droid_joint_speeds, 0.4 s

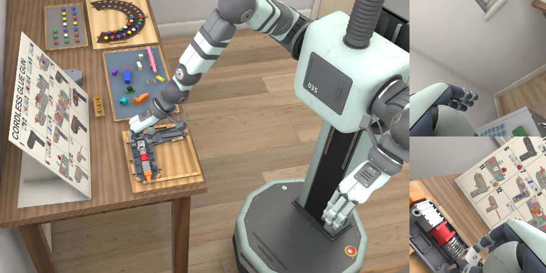R joints 132 -7 -10 112 3 18 24, 548 -272 43, 7 -2 -100, 93 -36 7, 7, tips 13 25 103, 13 53 105, 5 38 53, -9 36 47. L joints 170 61 50 119 79 -17 -37, 419 309 305, 0 0 -100, -100 0 0, 81, tips 13 10 103, 18 -89 104, 3 -89 105, -11 -90 102. Torso joints 665. Base. Camera 1007 569 1096, -44 -53 -73, -80 60 4

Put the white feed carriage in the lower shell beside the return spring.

[0.02, 0.00, 0.00, 0.01, 0.00, -0.01, 0.00, 1.00, 0.000, 0.000, 0.000, 0.000, 0.000, 0.000, 0.000, 0.000, 0.000, 0.000, 0.000, 0.000, 0.00, 0.00, 0.00, 0.00, 0.00, 0.00, 0.00, 0.00, 0.000, 0.000, 0.000, 0.000, 0.000, 0.000, 0.000, 0.000, 0.000, 0.000, 0.000, 0.000, 0.000, 0.000, 0.000, 0.000]
